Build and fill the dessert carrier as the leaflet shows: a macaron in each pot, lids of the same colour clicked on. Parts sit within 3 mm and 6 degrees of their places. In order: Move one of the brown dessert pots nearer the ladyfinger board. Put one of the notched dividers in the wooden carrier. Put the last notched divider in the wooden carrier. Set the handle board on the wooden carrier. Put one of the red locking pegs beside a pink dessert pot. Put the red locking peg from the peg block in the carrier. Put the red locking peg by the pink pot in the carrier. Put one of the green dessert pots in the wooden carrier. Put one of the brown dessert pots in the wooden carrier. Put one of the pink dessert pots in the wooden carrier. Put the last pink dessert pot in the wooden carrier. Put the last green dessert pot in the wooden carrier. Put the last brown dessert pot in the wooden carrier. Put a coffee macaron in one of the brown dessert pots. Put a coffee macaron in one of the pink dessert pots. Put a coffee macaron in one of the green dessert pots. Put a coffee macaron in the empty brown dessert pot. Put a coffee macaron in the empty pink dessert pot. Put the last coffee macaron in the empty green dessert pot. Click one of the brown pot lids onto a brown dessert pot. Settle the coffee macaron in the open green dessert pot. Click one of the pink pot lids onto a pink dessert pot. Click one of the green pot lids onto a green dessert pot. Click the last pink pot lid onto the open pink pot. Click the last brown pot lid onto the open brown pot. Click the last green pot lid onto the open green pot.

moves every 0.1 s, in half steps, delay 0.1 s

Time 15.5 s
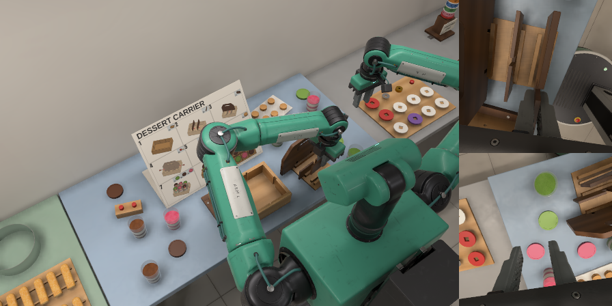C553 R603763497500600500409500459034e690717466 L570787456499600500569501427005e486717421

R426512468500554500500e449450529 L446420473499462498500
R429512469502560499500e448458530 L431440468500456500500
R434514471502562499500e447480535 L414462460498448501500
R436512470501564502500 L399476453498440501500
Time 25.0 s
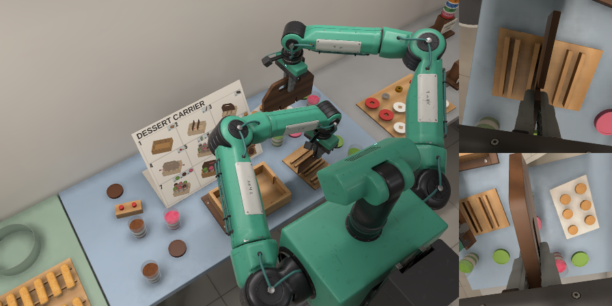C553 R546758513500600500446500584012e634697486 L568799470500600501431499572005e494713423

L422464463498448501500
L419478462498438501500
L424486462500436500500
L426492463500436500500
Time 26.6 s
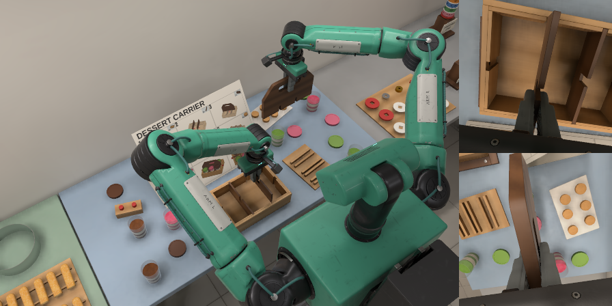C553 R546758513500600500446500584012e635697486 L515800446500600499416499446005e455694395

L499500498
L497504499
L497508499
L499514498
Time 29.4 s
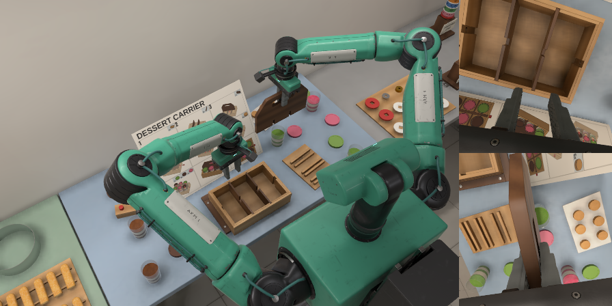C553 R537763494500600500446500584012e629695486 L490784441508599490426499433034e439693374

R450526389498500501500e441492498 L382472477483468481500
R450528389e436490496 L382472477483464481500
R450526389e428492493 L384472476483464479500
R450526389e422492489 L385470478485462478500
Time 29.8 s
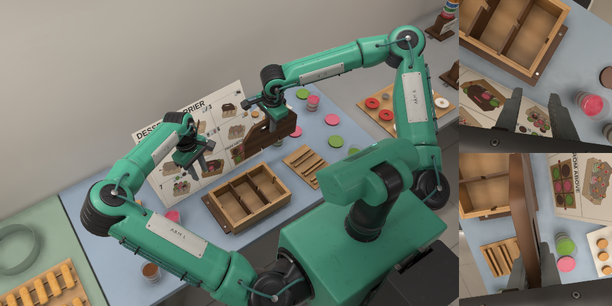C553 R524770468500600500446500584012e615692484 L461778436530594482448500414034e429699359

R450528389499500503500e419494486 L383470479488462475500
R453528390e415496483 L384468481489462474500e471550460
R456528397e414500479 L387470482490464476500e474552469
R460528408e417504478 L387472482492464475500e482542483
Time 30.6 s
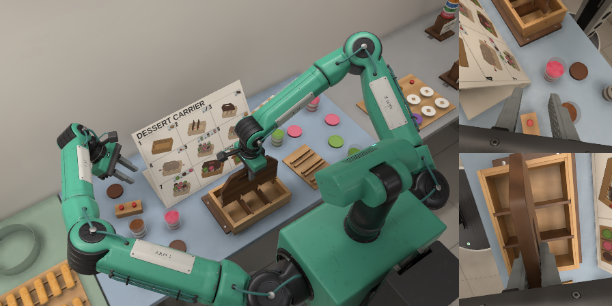C553 R510781437499600499446500584012e587691477 L414772429566575497495500400034e421715348

L450558495500484489500
R504496498 L466578497500486489500
L482596499501490493500
L494600500501494497500
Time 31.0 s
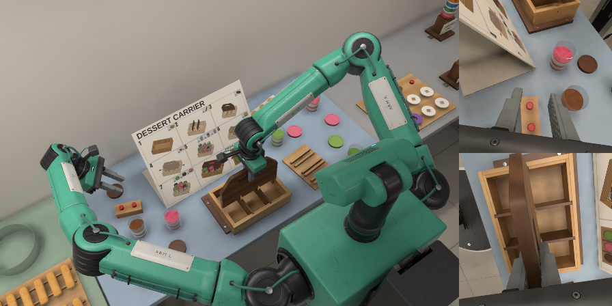C553 R510781437499600499446500584012e587691477 L407790429571571503504500400034e420727351

L502582499
L504554498
L504526500
hold
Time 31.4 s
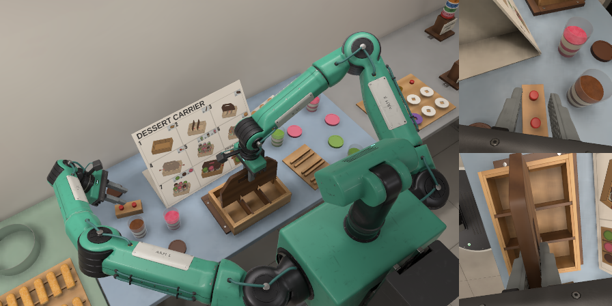C553 R510781437499600499446500584012e587691477 L407801429571570503505500400034e419733353

hold
hold
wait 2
R504498500 L506494500
hold
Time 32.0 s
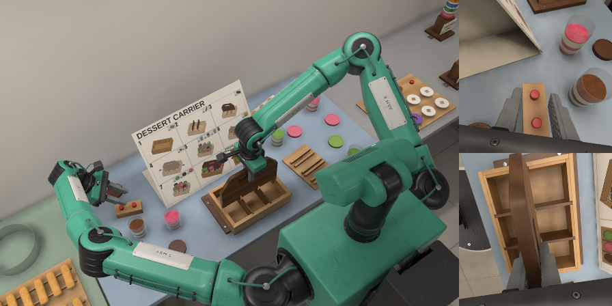C553 R510781437499600499446500584012e587691477 L407800429571571503505500400034e419733353

hold
hold
R502500499 L512510497
R502506499502500499500 L520524496
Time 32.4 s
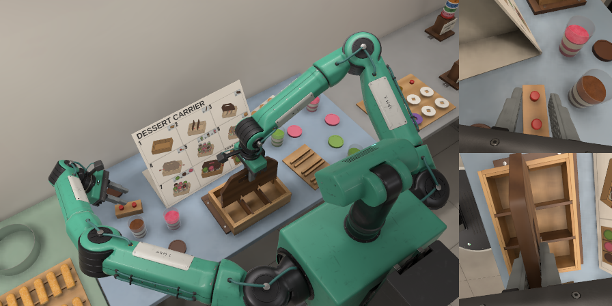C553 R510781437499600499446500584012e587691477 L408801429571571503504500400034e419733353

R504510498 L524538496e500512506
R504512498 L524542496
R502522499 L521536498
R502532499 L514526498
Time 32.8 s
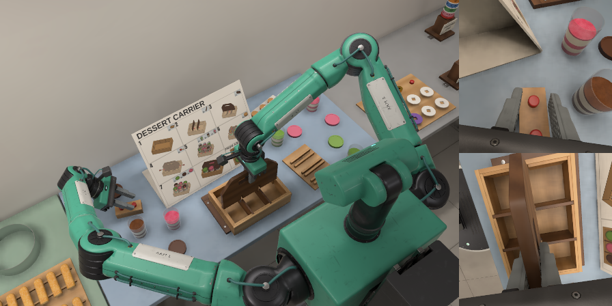C553 R510786437499600500446500584012e586693477 L413811428571571503504500400034e419736352

R502540499 L506512500
R504544498
R504536498
R504526498
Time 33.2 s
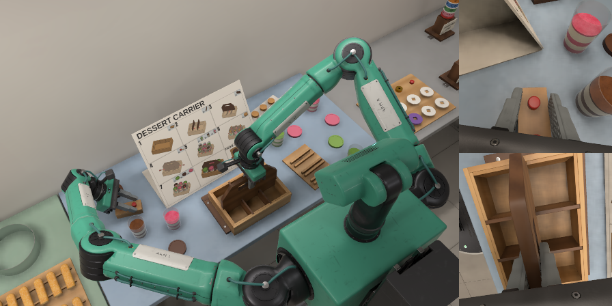C553 R510794437499600500446500584012e583698478 L413812429571571503504500400034e419737352

R502512499
hold
hold
hold
R504500498500500500520 L504498500500500500466
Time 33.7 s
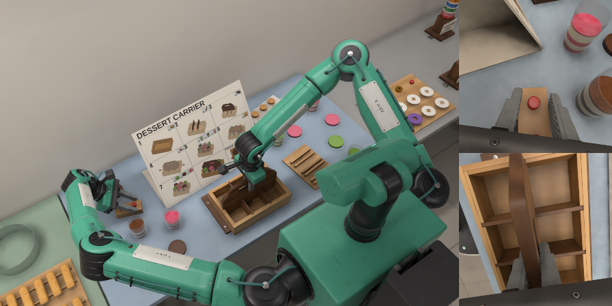C553 R510796437499600500446500584012e582699479 L413812429571571503505500400034e419736352

hold
hold
L502496499
R502486499 L502488499
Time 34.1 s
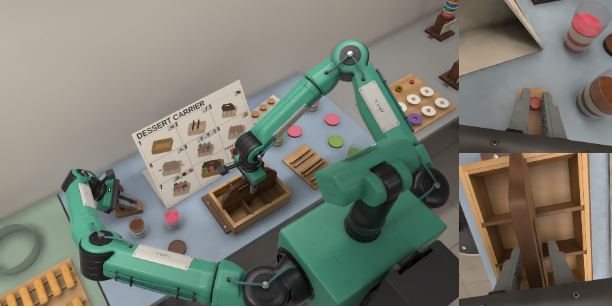C553 R510796437499600500446500584032e582699479 L413812429571571503505500400014e419737353

R502464499 L502474499
R503438501e519468492 L506462498
R504418500 L509456496
R510416498 L523456488500504504500
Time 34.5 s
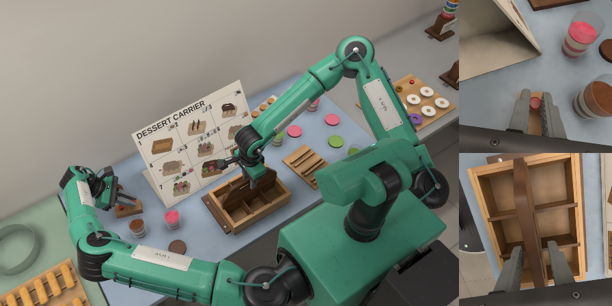C553 R510785437499600500446500584032e586692477 L414805428571571504505500400014e419733350

R524428496 L545454479498510512500
R539450495499510503500 L566456471499520524500
R548470491498528505500 L582458462503532538500
R548488491497546508500 L585462459506540545500e502452452
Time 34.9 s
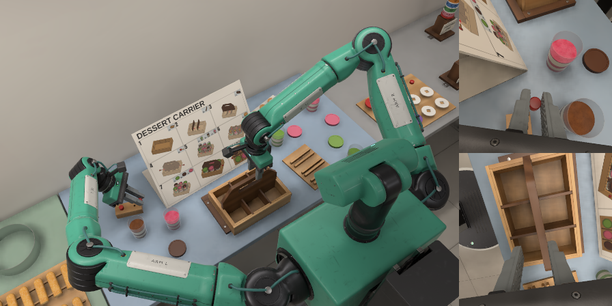C553 R518773436496600499458499591032e596686477 L429796422553584493486501401014e418722340

R543498493496560512500e547472494 L578466464509542548500e504460462
R534500494497564514500e543468489 L569470467512542549500
R529502497497562514500e535468486 L566470471516542550500
R527504498498556512500 L567470473519542546500
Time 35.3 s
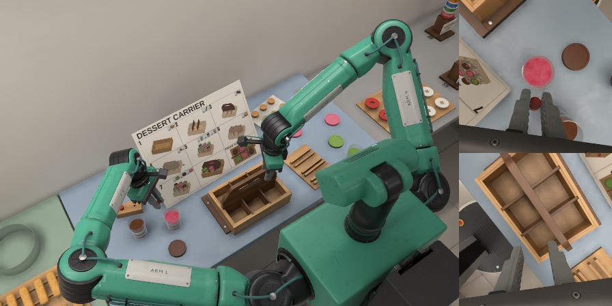C553 R524773435487599500498500600032e605679475 L442790416521597491459500409014e419713331

R525506498500554511500 L567472475522542543500
R521508498502552510500 L564480478524540538500
R519508499504548509500 L561492481524536533500
R520510501506548508500 L556508484524532527500
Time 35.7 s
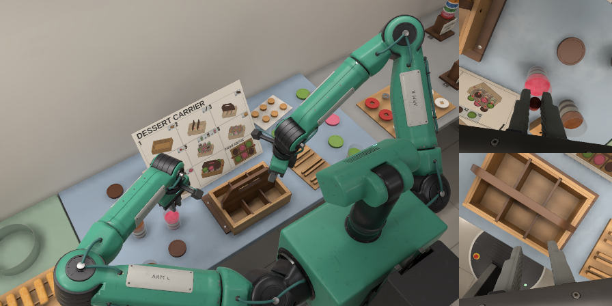C553 R529776435480598509539500592032e608672470 L457786411488599510432499427014e421708326

R518514501506548510500e485464463 L549524487522528523500e494520500
R518518501506548510500e474466459 L541546490524526522500e489542505
R518520501506550508500e465470458 L531570496526528522500e483568507
R518528501507552508500e452478461 L521588498522524517500e482582509
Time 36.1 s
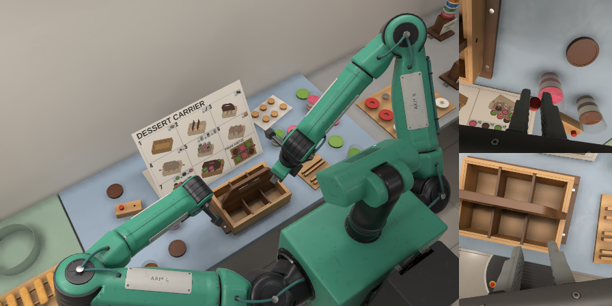C553 R532779435479596519567500575032e603664461 L464796409478593528420499440014e418716327

R516538502509550507500e437490468 L511596500515514509500e486578514
R516548502507538506500e435506479 L504590500508508503500e490574513
R511550500503518503500e445520497 L502570499e496558510
R508538499e462522507 L502546499501500502500e497536510
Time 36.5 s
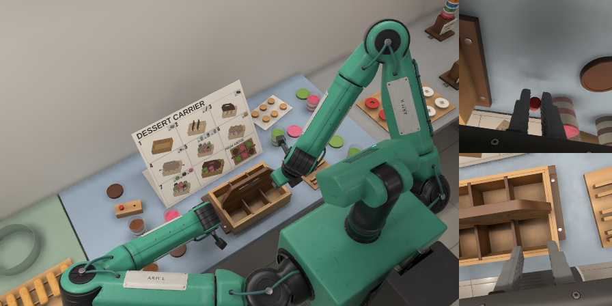C553 R535789435481594529584500554032e590665456 L465815409476590536416500446014e416731329

R506516498e483512507 L503526501
Re496504502 L502512499
hold
R502498499
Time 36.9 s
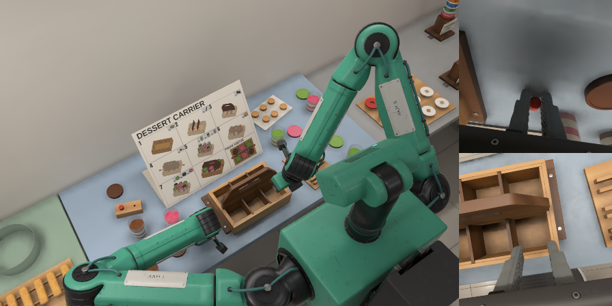C553 R535791435482594529584500555032e588666457 L465818409476590536416499446014e416734330

hold
hold
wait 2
L503500501
L501500502
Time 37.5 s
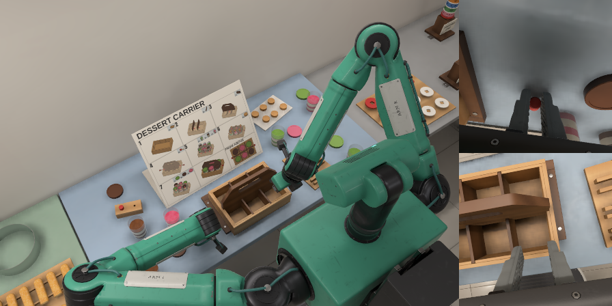C553 R535791435482594529584500554032e588666457 L465818409476590536416499446014e416734330

hold
L502498499
hold
R502500499500500500503 L502498499500500500520
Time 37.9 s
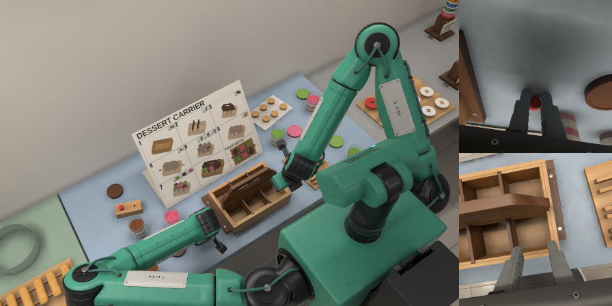C553 R535791435482594529584500554033e588666457 L465819409476590536416499446018e416734330

hold
hold
R504498498
R505496496 L504494498
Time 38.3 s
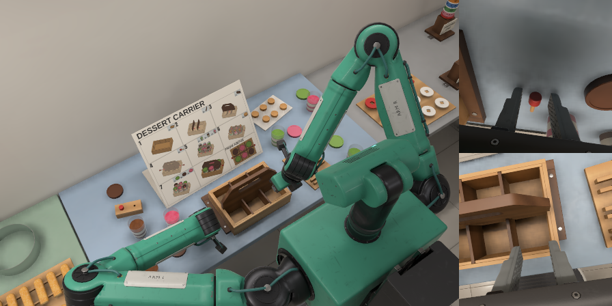C553 R535791435482594529584500554035e588666457 L465819409476590536416499446034e416734330

R512492482 L504478498
R516488465 L502458499
R509482449e484484472 L502434499
R495480440e472484464 L500418500
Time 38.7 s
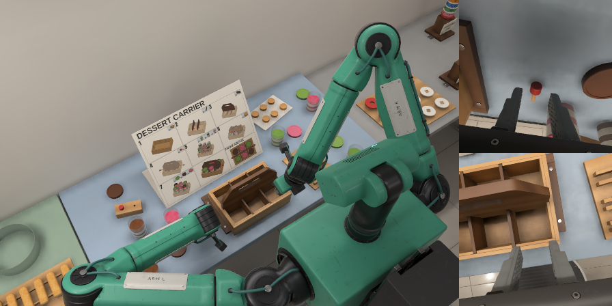C553 R537789429482594529584500554035e587664453 L465810409476590536416499446034e416730327

R468482444e462492466 L487412501494494496500
R441486451e453504470 L476412504488488492500
R413490462e443516476 L458426509484482487500
R395494472e438526480 L445448509478478483500
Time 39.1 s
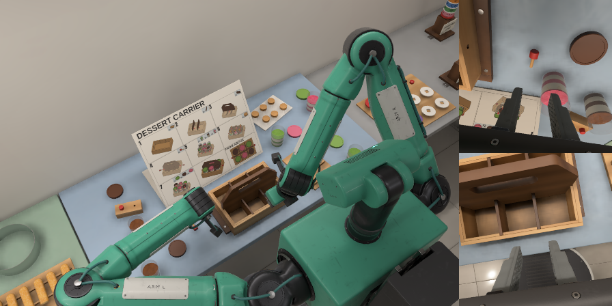C553 R525786418482594529584499554035e576664446 L459793410478594528420499440034e418721322

R385496478e435532484 L431470511473470476500
R386496480e436536485 L425486513471464471500
R387496482e437540485 L422500515471462466500
R387498482e439544482 L424510516471460462500
